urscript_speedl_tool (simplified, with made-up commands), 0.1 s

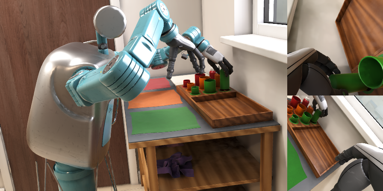R 115 224 1010, 0 100 0, 88 0 47, 96, tips 15 -12 123, 21 106 124, 4 106 125. L 333 324 1381, 45 85 27, -52 0 85, 34, tips 16 -21 124, 22 -69 125, 4 -71 126. Base. Camera 442, -2 28 96, 100 9 0

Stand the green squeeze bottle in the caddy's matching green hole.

right: speedl(in_tool([0.000, 0.000, 0.000, 0.00, 0.00, 0.00]), a=5)
right: rq_move(0)
right: set_thumb([0.000, 0.000, 0.000])
right: set_index([0.000, 0.000, 0.000])
right: set_middle([0.000, 0.000, 0.000])
left: speedl(in_tool([0.000, 0.000, 0.000, 0.00, 0.00, 0.00]), a=5)
left: rq_move(204)
left: set_thumb([0.000, 0.000, 0.000])
left: set_index([0.000, 0.000, 0.000])
left: set_middle([0.000, 0.000, 0.000])
set_base([0.000, 0.000, 0.00])
